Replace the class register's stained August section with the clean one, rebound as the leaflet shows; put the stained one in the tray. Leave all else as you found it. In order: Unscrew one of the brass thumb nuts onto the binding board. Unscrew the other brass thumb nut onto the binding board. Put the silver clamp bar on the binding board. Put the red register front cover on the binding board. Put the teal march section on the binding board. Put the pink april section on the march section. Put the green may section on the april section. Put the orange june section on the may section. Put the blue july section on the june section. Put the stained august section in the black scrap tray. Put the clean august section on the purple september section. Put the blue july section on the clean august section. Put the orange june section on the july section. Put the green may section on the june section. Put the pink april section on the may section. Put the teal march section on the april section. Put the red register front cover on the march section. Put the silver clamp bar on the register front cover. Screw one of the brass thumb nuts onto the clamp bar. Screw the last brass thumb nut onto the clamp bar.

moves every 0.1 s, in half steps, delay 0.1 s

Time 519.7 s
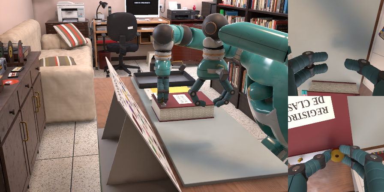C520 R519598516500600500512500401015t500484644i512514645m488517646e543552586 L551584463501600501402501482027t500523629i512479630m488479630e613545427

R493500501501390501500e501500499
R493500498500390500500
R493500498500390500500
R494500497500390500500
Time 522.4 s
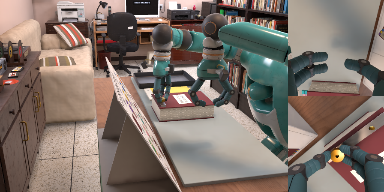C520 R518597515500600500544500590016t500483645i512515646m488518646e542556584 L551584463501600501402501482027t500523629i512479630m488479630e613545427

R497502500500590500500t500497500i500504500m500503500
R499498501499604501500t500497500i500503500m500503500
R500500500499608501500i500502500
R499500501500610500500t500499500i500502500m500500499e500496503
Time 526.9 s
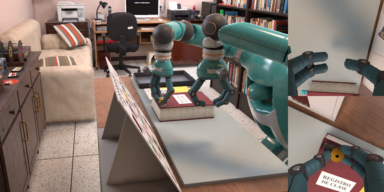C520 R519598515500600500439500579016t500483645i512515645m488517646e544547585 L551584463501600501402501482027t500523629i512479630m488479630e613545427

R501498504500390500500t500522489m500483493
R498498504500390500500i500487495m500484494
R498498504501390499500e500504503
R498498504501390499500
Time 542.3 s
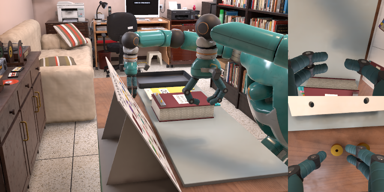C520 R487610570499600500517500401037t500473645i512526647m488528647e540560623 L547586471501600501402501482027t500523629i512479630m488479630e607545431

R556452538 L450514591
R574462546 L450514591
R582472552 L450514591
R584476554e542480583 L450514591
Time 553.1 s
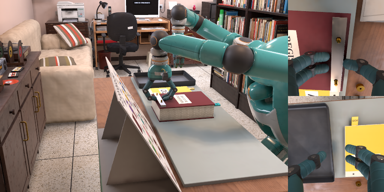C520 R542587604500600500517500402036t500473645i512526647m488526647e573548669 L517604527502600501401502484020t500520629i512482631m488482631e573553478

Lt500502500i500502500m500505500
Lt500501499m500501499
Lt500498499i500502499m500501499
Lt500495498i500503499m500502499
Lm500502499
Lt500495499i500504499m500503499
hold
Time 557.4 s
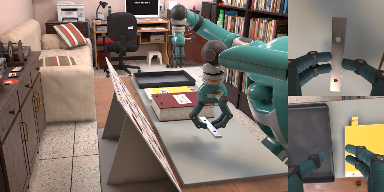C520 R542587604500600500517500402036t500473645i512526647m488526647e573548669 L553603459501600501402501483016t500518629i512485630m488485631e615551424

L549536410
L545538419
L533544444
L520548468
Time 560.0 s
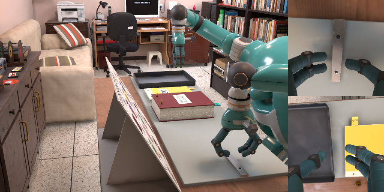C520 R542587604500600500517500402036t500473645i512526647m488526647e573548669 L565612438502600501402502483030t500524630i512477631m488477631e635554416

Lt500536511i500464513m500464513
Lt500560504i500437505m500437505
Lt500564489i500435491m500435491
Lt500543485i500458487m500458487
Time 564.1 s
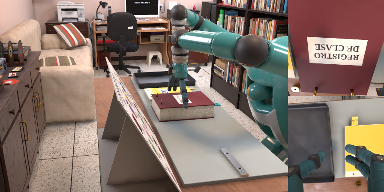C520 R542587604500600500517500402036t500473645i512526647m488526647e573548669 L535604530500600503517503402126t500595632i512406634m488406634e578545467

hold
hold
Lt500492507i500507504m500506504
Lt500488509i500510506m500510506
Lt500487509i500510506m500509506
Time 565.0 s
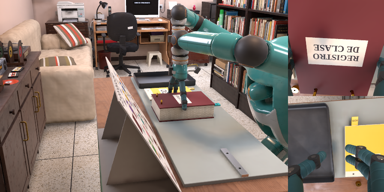C520 R542587604500600500517500402036t500473645i512526647m488526647e573548669 L535604530499600503517503402126t500585640i512416641m488416641e578545467

Lt500484507i500505501m500506502
Lt500485507i500508503m500509504
Li500509504
L500500503500498500500m500510505
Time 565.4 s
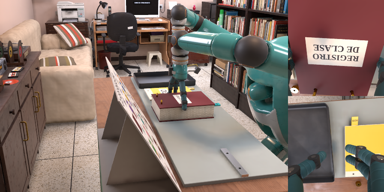C520 R542587604500600500517500402036t500473645i512526647m488526647e573548669 L535604529500600503517503402126t500583640i512416640m488416640e578545467

L500496503500496500500
L500488503
L499476501
L500468500
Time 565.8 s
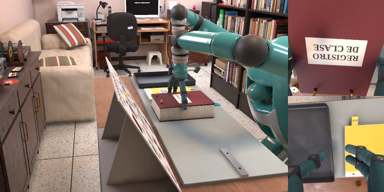C520 R542587604500600500517500402036t500473645i512526647m488526647e573548669 L535603530500600502519502402126t500583641i512416640m488416641e578544468

L501464501
L501470501
L501484501i500510505m500509504
L500498500t500493502i500506503m500506502
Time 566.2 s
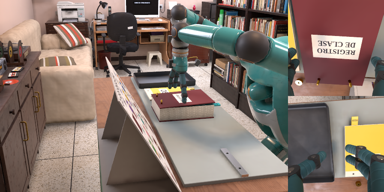C520 R542587604500600500517500402036t500473645i512526647m488526647e573548669 L535596530499600503519503402126t500574645i512422643m488423644e579541468

Lt500507498i500503503m500502502
Lt500506499
hold
Lt500499500
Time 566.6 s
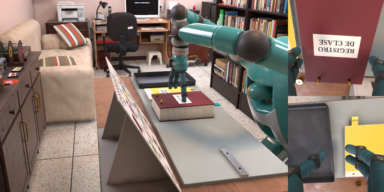C520 R542587604500600500517500402036t500473645i512526647m488526647e573548669 L535596530500600503519503402126t500575645i512426646m488427646e579541468

Lt500502499i500497499m500497499
Lt500511494i500489494m500489494
Lt500519487i500481487m500481487
Li500483489m500483489
Lm500489492
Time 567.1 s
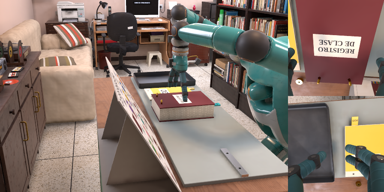C520 R542587604500600500517500402036t500473645i512526647m488526647e573548669 L535596530500600503519503402126t500588637i512414639m488414639e579541468

Lt500504497
hold
hold
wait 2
L494504500
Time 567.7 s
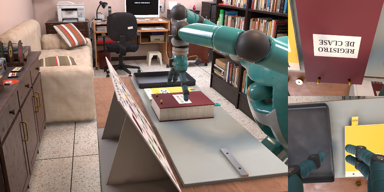C520 R542587604500600500517500402036t500473645i512526647m488526647e573548669 L535596530500600503519503402126t500595632i512406634m488406634e579541468

L489508499
L489512499
L493512498
hold
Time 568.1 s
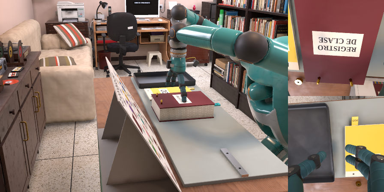C520 R542587604500600500517500401036t500473645i512526647m488526647e573548669 L533598530500600503519503402126t500595632i512406634m488406634e579542469

hold
hold
L500512500
L501522501
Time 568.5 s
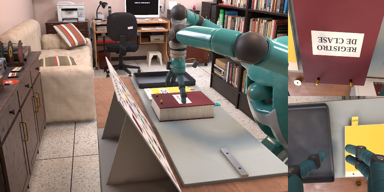C520 R542587604500600500517500402036t500473645i512526647m488526647e573548669 L533599530499600503519503402126t500595632i512406634m488406634e579543469

L501526501
L500524500
L500516500
hold
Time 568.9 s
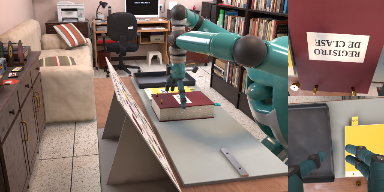C520 R542587604500600500517500402036t500473645i512526647m488526647e573548669 L533604530500600503519503402126t500595632i512406634m488406634e578545469

hold
Lt500495504i500503501m500505503
Lt500487509i500510507m500512509
Lt500487509i500511507m500512508
Lt500488508i500513508m500512508
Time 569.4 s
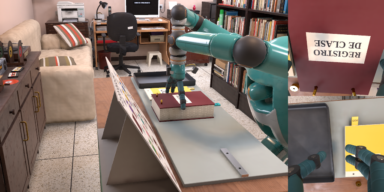C520 R542587604500600500517500402036t500473645i512526647m488526647e573548669 L533604530500600503519503402126t500587638i512412638m488413639e578545468

Lt500502499i500513508
Lt500498501i500501500m500503501
Lt500492504i500503501m500505502
Lt500484507i500504501m500507503
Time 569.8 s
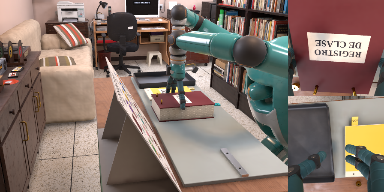C520 R542587604500600500517500401036t500473645i512526647m488526647e573548669 L533604530500600503519503402126t500587639i512417642m488418642e578545469

Lt500484507i500507503m500509504
Lt500484507i500509504m500511505
Lt500486506m500512505
L500498500i500510504
L500494500500502500500
L500482500
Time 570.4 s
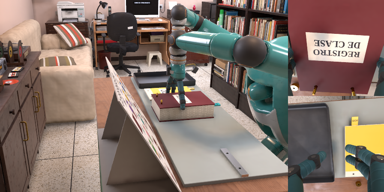C520 R542587604500600500517500402036t500473645i512526647m488526647e573548669 L533604530500600502519502402126t500584640i512417641m488417641e578545468

L500468500
L500464500
L500468500
L499480499
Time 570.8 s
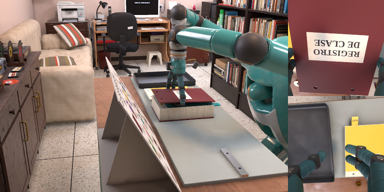C520 R542587604500600500517500401036t500473645i512526647m488526647e573548669 L534598530500600502518503402126t500584640i512417641m488417641e579543469

hold
hold
hold
L507500483
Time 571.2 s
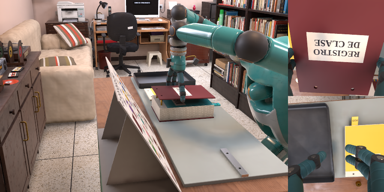C520 R542587604500600500517500402036t500473645i512526647m488526647e573548669 L533596529499600503518503402126t500584640i512417641m488417641e579542469

L512500462
L517498439
L523498420
L527498408
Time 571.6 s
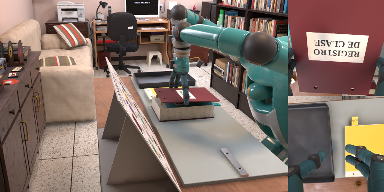C520 R542587604500600500517500402036t500473645i512526647m488526647e573548669 L536596522499600502518503402126t500584640i512417641m488417641e582542462

L529498401
L531500397
L531502397500500497500
L531506400
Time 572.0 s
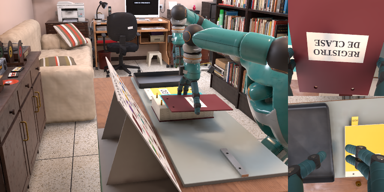C520 R542587604500600500517500402036t500473645i512526647m488526647e573548669 L542596497499600503518503402126t500584640i512417641m488417641e593543444

L529510401e564506442
L529514398
L531516400
L529520401
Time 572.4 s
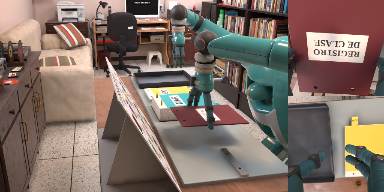C520 R542587604500600500517500402036t500473645i512526647m488526647e573548669 L549598475499600503518503402126t500584640i512417641m488417641e607545431

L529522401t500485506i500508504m500512505
L529522401
L529522401
L528524405
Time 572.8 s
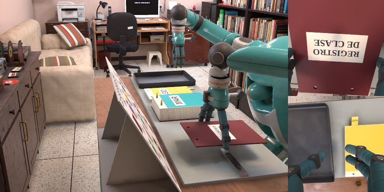C520 R542587604500600500517500402036t500473645i512526647m488526647e573548669 L555603453499600503518503402126t500583641i512416641m488416641e621549422

L526528412
L517540441t500487506m500514506
L508548474e514506495
L503540492
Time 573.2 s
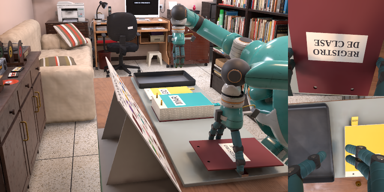C520 R542587604500600500517500402036t500473645i512526647m488526647e573548669 L559610438499600503518503402126t500583641i512416641m488416641e632552418

L501526499
L500514500
hold
hold
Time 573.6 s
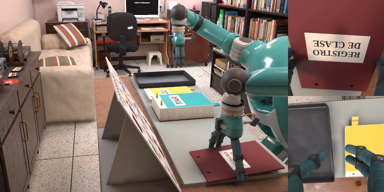C520 R542587604500600500517500401036t500473645i512526647m488526647e573548669 L559615437499600502518502402126t500584640i512416641m488417641e632553417

Lt500489505i500507503m500510504
L501504501t500497502i500502501m500503502
Lt500501500i500499500m500499500
Lt500502499i500498499m500498499
Lt500502498i500497498m500497498
Lt500503497i500496497m500496497
L500500500t500509492i500492494m500492493
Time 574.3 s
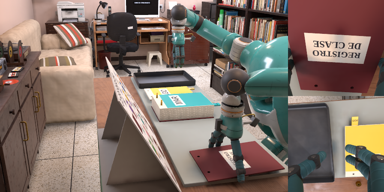C520 R542587604500600500517500402036t500473645i512526647m488526647e573548669 L559616437499600502518502402126t500587638i512413639m488414640e632553417

Lt500507494
Lm500495496
L500496500t500498502i500502501m500501501
L500484500
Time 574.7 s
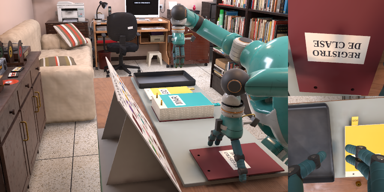C520 R542587604500600500517500402036t500473645i512526647m488526647e573548669 L559616437499600503518503402126t500594632i512406634m488407634e632553417

L500468500t500498502
L499454499
L495450510
L488456540
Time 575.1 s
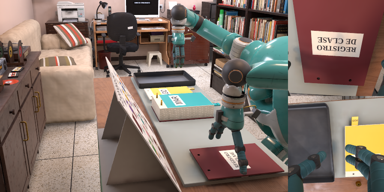C520 R542587604500600500517500402036t500473645i512526647m488526647e573548669 L559608437499600503518503402126t500592635i512409636m488409636e632551418

L479468575
L474482596e444486521
L470490605e439486525
L472492606e438486529
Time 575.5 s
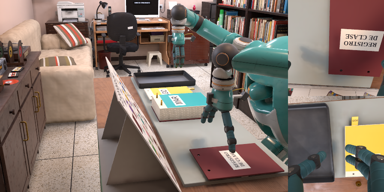C520 R542587604500600500517500401036t500473645i512526647m488526647e573548669 L555602454500600502518502402126t500592635i512409636m488409636e624549421

L472494606
L472494606
L472494606
L472494606
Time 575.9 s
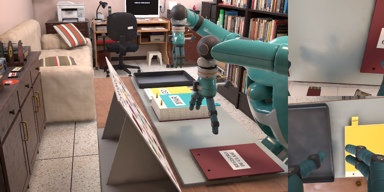C520 R542587604500600500517500402036t500473645i512526647m488526647e573548669 L549601477500600502518502402126t500592635i512409636m488409636e609546429

L472494606
L470494605e436486566
L470494605e442482571
L472494606501500501500e441492578
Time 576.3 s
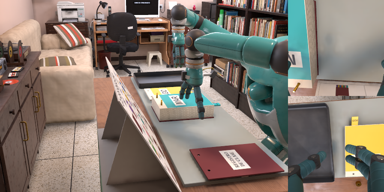C520 R542587604500600500517500402036t500473645i512526647m488526647e573548669 L543599501500600502518502402126t500592635i512409636m488409636e594544442

L472494603e448496577
L474496596
L477500585
L483506561
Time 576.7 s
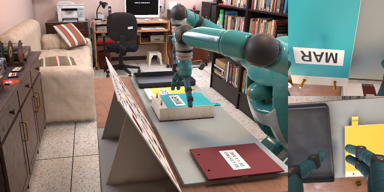C520 R542587604500600500517500401036t500473645i512526647m488526647e573548669 L538598523500600503518502402126t500592635i512409636m488409636e583543460

L490508536
L496506517
hold
hold
